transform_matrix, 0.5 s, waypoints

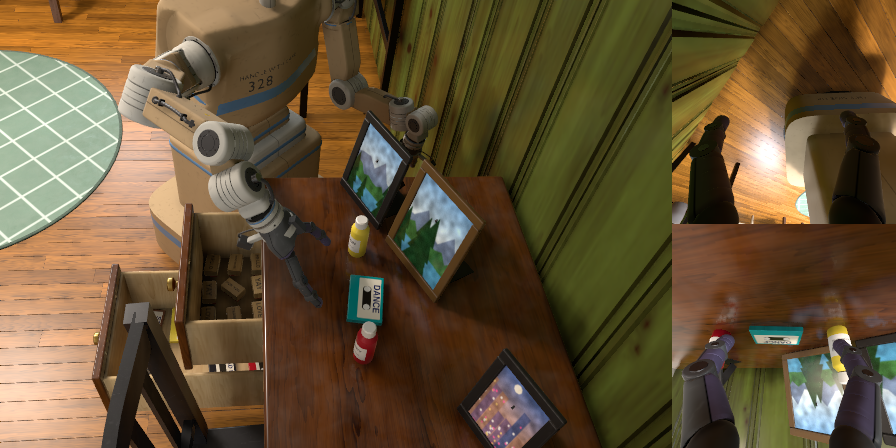R 622 -420 813, 50 35 -79, -56 83 1, 118, tips 0 -67 146, 0 67 147. L 394 245 410, -13 0 -99, 0 -100 0, 126, tips 0 75 146, 0 -74 147. Camera 1013 -960 1709, -37 54 -76, 77 64 8
right matrix: -0.658 -0.560 0.504 0.622 -0.441 0.828 0.346 -0.420 -0.611 0.005 -0.791 0.813; gripper: 0.118; thumb: 0.000 -0.067 0.146; index: 0.000 0.067 0.147
left matrix: 0.992 0.000 -0.130 0.394 0.001 -1.000 0.002 0.245 -0.130 -0.002 -0.992 0.410; gripper: 0.126; thumb: 0.000 0.075 0.146; index: 0.000 -0.074 0.147

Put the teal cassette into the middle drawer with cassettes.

right matrix: -0.638 -0.417 0.647 0.702 -0.293 0.909 0.297 -0.384 -0.712 -0.001 -0.702 0.812
left matrix: 0.991 0.001 -0.130 0.394 0.001 -1.000 0.001 0.245 -0.130 -0.001 -0.991 0.410
